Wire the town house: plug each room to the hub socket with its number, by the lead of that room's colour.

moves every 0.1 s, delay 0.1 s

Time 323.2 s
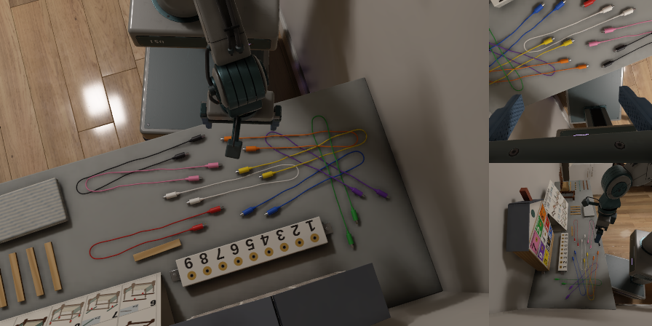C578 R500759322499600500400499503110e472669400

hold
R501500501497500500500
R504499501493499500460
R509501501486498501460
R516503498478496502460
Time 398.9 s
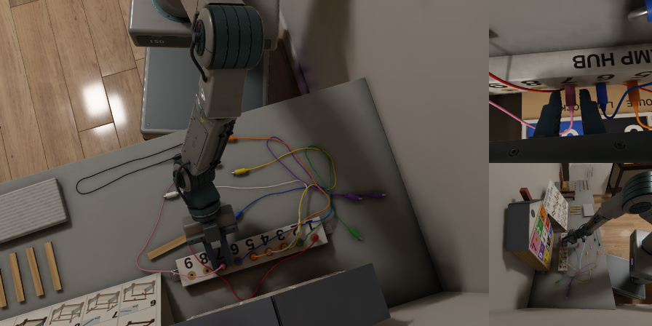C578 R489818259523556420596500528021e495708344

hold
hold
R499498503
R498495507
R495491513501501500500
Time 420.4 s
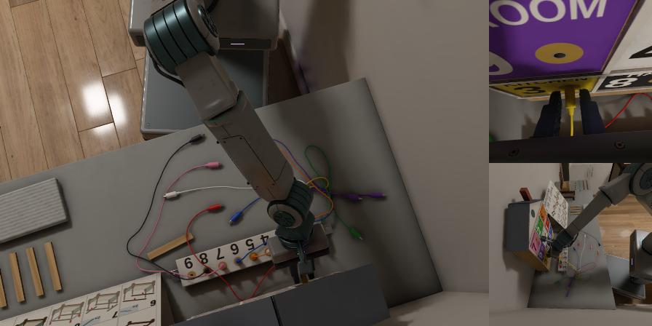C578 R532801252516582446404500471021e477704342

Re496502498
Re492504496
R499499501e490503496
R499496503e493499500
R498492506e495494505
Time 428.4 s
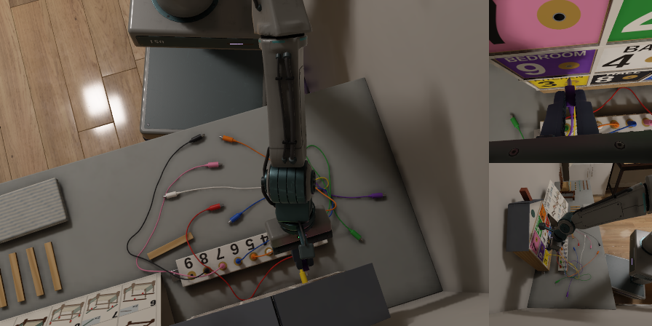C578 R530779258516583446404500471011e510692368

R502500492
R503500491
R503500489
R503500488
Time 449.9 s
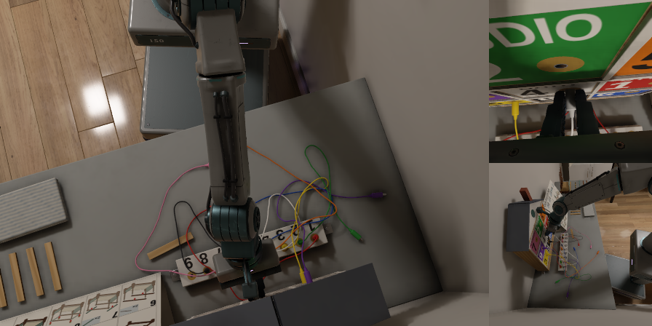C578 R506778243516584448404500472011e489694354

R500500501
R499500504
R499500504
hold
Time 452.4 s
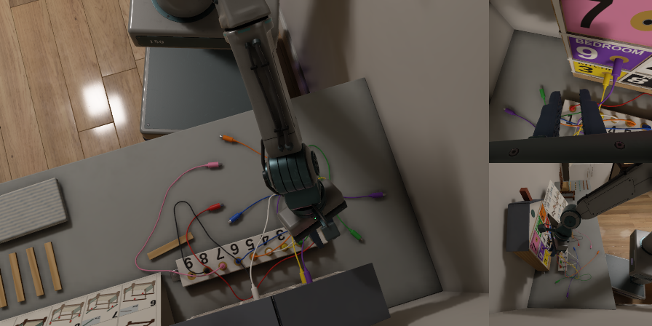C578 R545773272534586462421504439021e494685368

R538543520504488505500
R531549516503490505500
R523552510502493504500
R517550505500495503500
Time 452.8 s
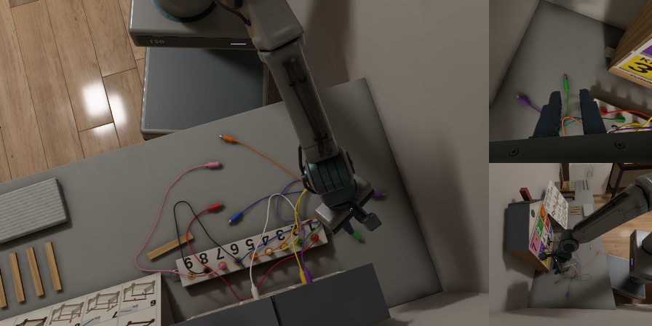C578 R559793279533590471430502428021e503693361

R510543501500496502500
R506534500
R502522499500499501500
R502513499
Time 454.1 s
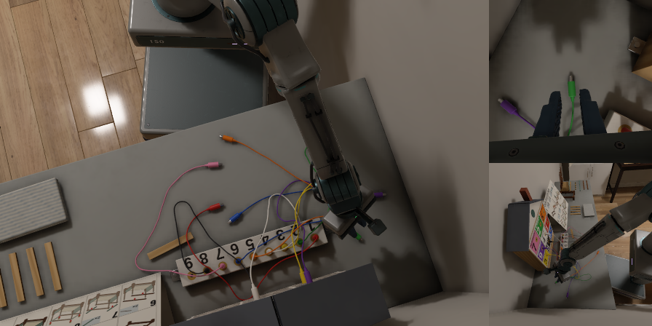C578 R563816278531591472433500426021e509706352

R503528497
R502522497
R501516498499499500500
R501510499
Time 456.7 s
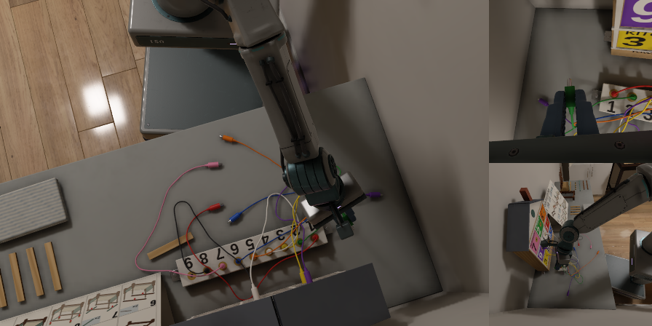C578 R548778278538589475415523453011e493686366

R446464482499510505500
R442470479497510507500
R442473478495509509500
R442477475494507509500
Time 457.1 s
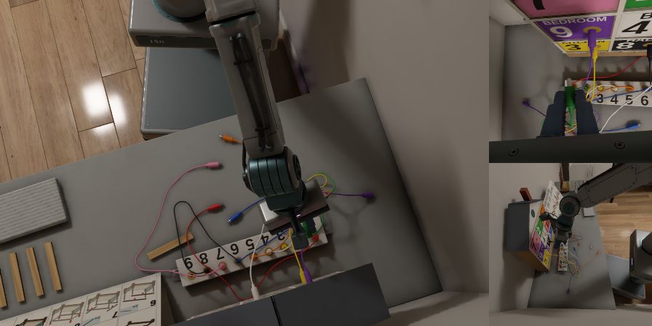C578 R522763269524591466407512465011e488682370

R446480473493506508500
R455485471494505507500
R468488469495504505500e502508488
R483493471497502504500
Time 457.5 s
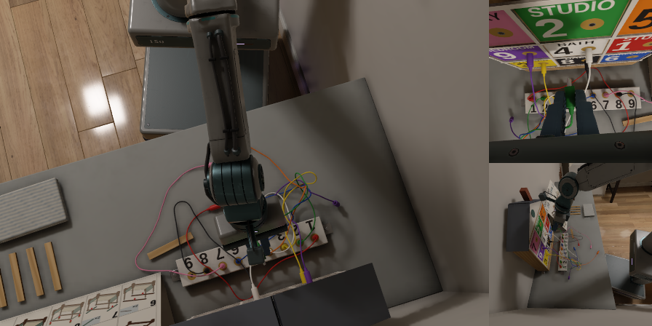C578 R505757257514590458404502471011e485682368

R494496474498501502500
R500498481
R502500488
R502500495
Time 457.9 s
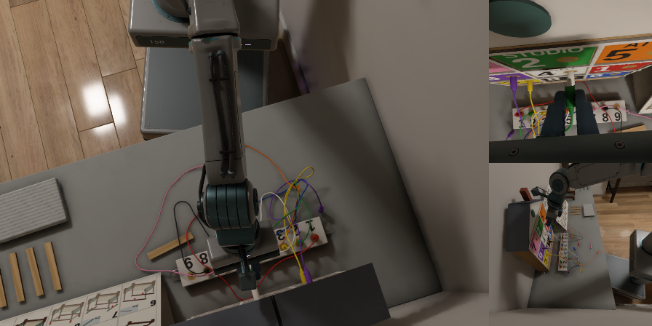C578 R504757251513590457404500471011e487687362

hold
hold
hold
hold
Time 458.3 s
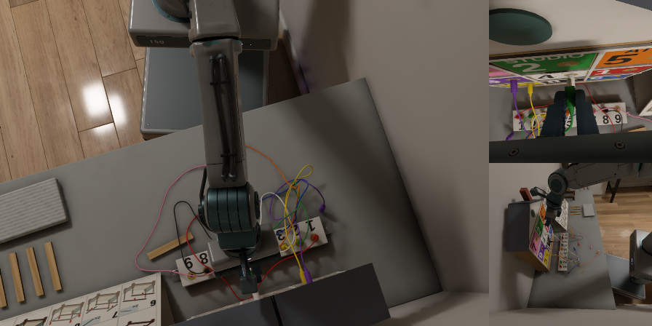C578 R504757250513589457404500471011e487687362

hold
R500500500
hold
hold
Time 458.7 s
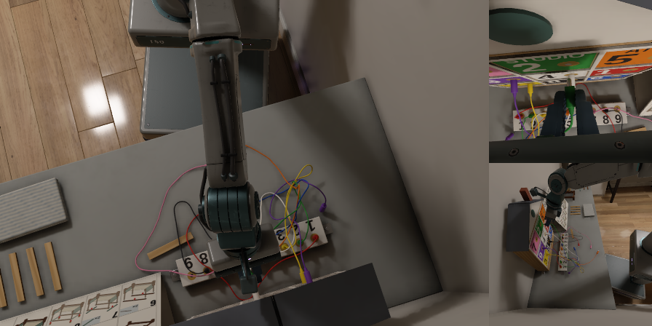C578 R505757250513589457404500471011e487687362

hold
hold
hold
hold
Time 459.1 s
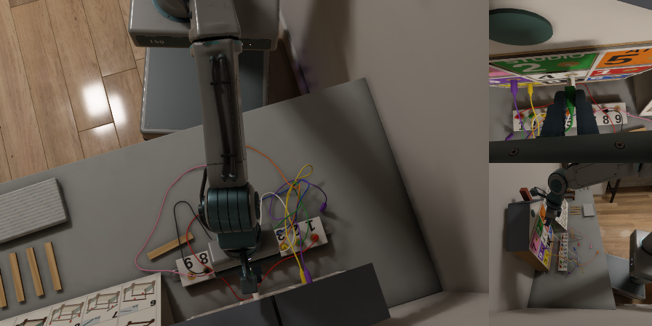C578 R505757250513589457404500471011e487687362

R501500497
R502500494
R502500492
R502500491
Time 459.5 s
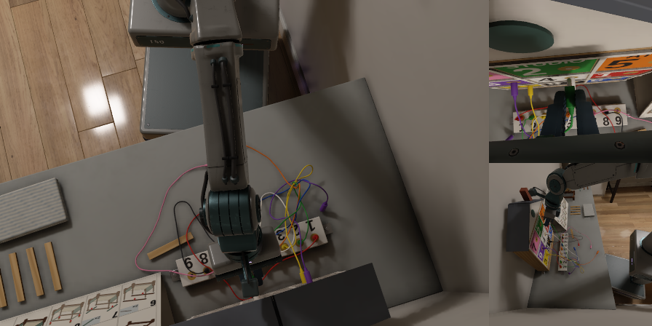C578 R505757248513589457404500471011e487689360

R503500490
R504500488
R504500487
R505500484
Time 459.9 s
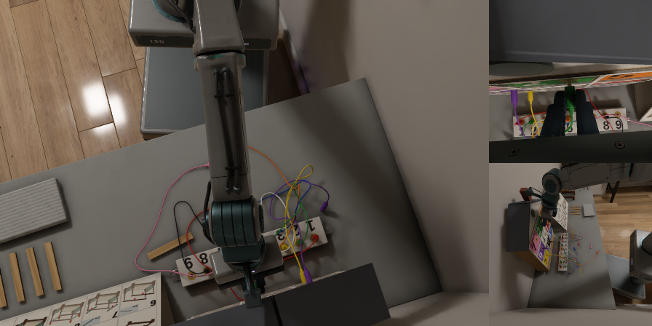C578 R506757245513590459404500471011e488692356

R505500484
R504500486
R503500491
R502501495
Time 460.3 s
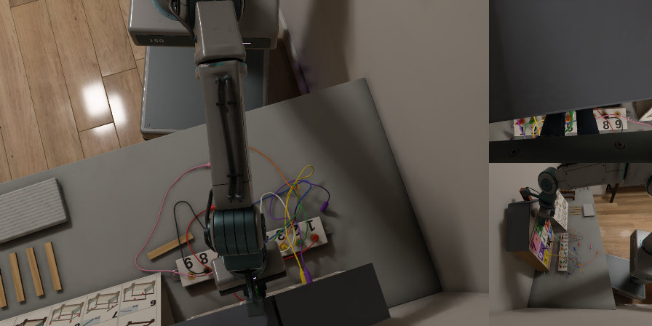C578 R506757244512591460404500471011e488694354

R501501499
R500501502
R500500502
R500500502
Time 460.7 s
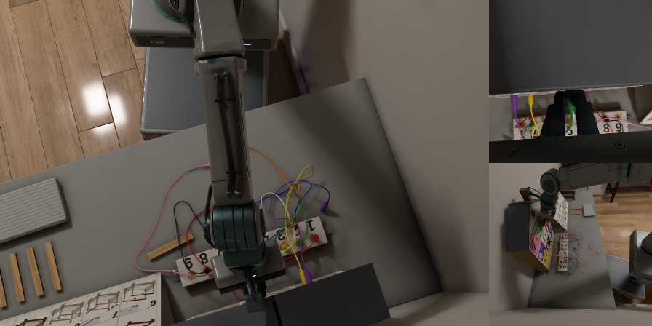C578 R506757244513589457404500471011e488692356

hold
hold
hold
hold
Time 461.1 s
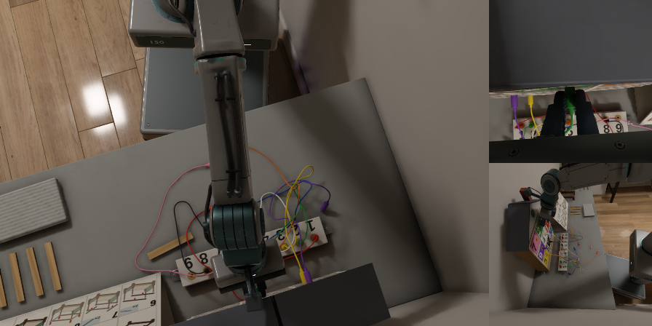C578 R506757244513589457404500471011e488692356

hold
hold
R500500501500500500510
hold
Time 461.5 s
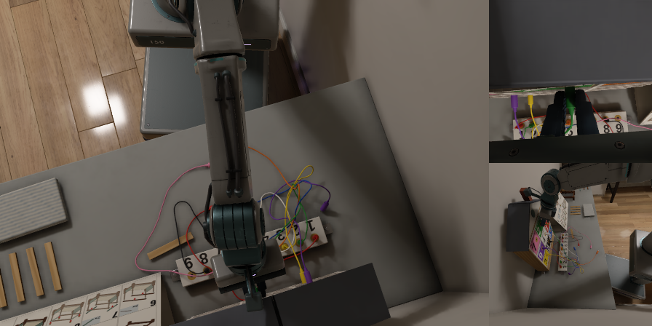C578 R506757244513589457404500472021e488692356

R500500500
hold
hold
hold
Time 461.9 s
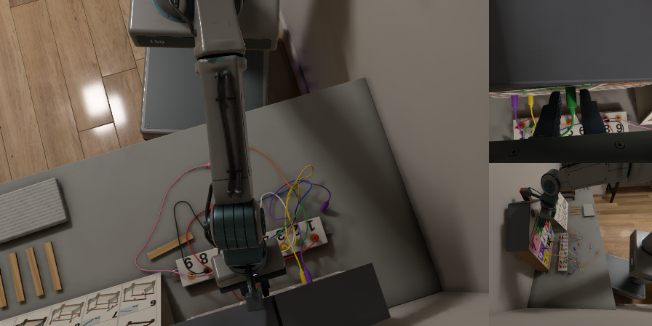C578 R506757244513589457404500471021e488692356

hold
hold
hold
hold
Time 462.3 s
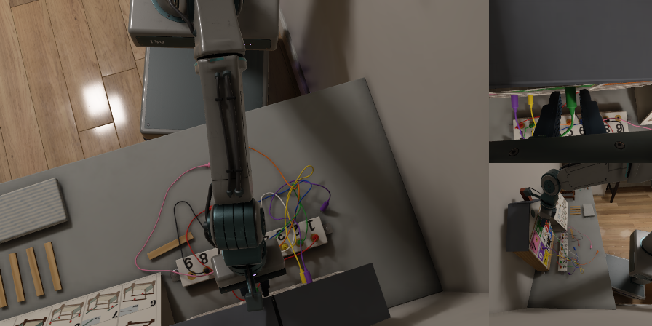C578 R506757244513589457404500471021e488692356

hold
hold
hold
hold
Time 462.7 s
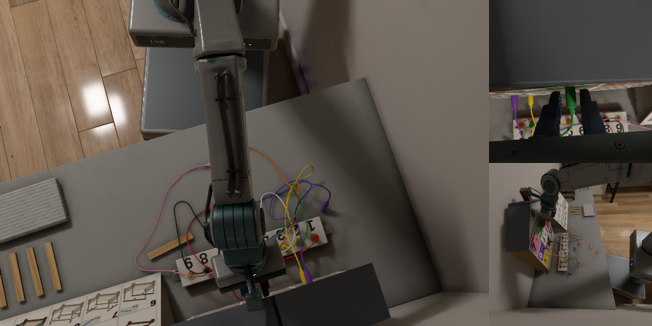C578 R506757244513589457404500471021e488692356

hold
hold
hold
hold
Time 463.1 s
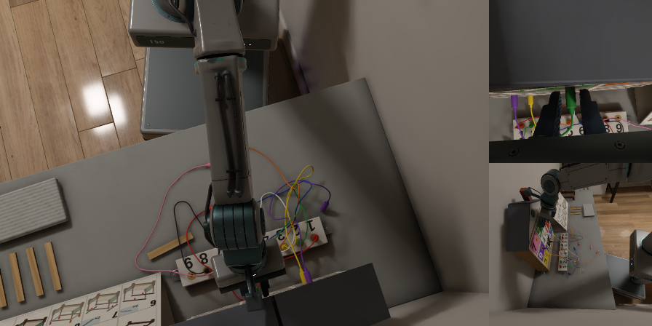C578 R506757244513589457404500471021e488692356

hold
hold
hold
hold
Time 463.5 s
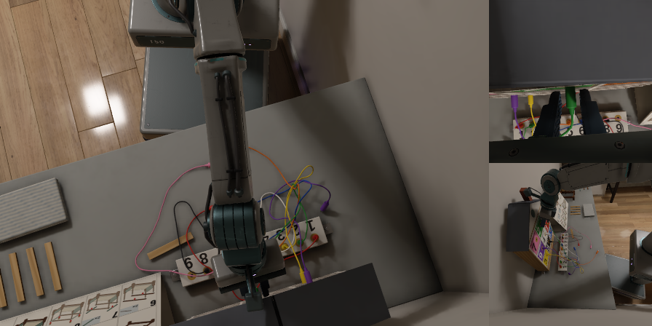C578 R506757244513589457404500471021e488692356

hold
hold
hold
R499496502
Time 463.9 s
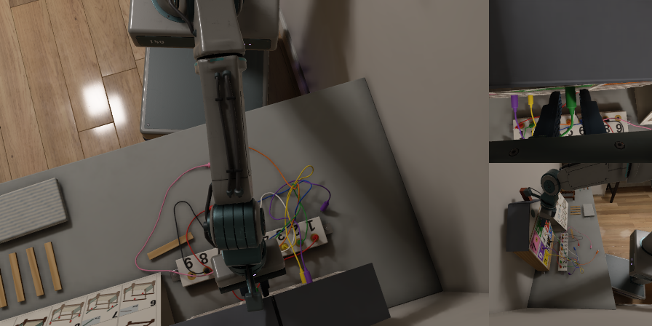C578 R506757244513589457404500471021e488692356

R499491505
R499484509501500500500
R500481514502501500500
R506481521504503500500
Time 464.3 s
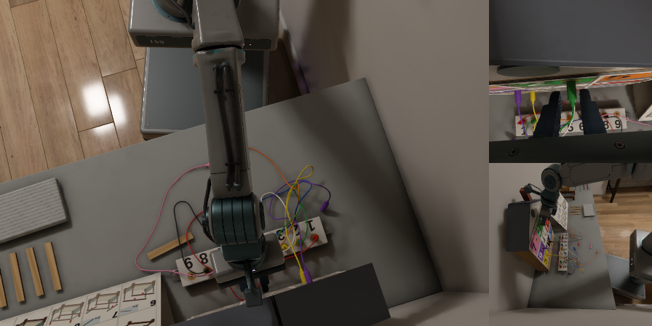C578 R506751248512590458404501473021e488689359

R515486530508505499500
R526497537512507499500
R533510541515509500500
R539524543517511502500
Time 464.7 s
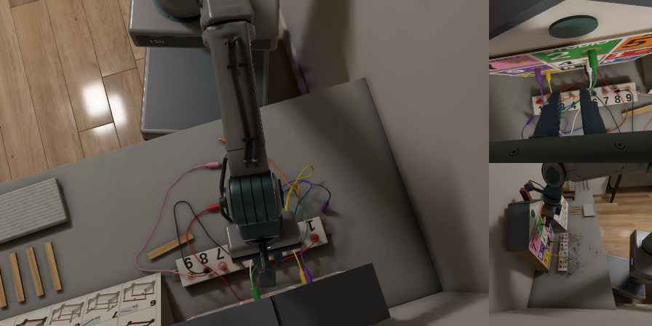C578 R517751264509596473401505484021e492686365

R541534543518511504500
R539542540519511506500
R536546537519511508500
R534549534519510510500e537531486
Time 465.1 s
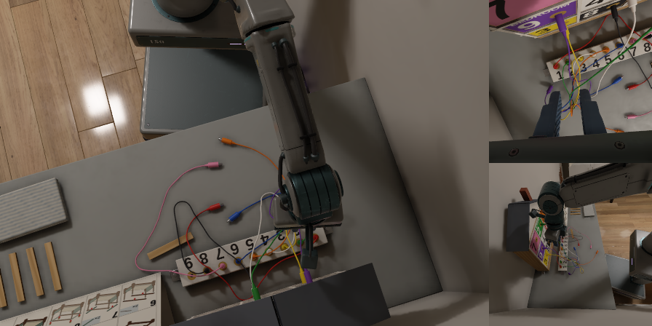C578 R533768280498600498400498500021e503692363

R532551532518509512500
R531554529517509514500
R528555526515509514500
R525555521513507513500
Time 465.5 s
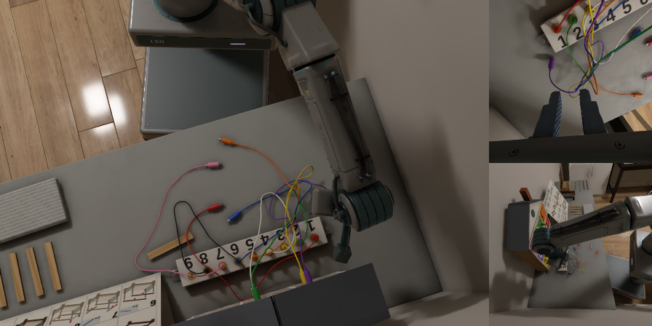C578 R544787290482596520402480509021e518710356

R521551516511505511500
R516545509508503509500
R511536504505502506500
R506524500
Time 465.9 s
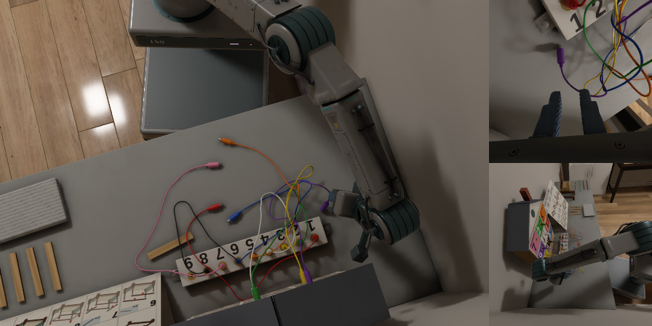C578 R552806295471590533407466511021e526730349

R502514498
R500506498
hold
hold
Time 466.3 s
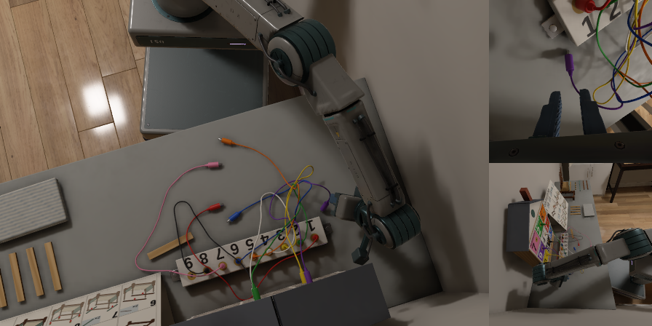C578 R552810294471590533407465511021e526734348

R499503499
R497506498
R494512497501501499500
R493516497502501499500
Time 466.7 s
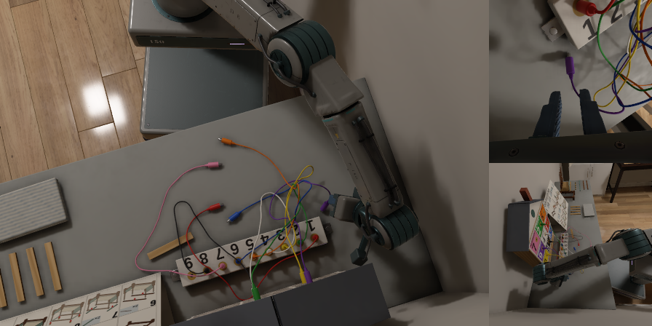C578 R551812293471590534407466512021e526735347

R492519496502500499500
R493519497
R493516498501500499500
R495513499
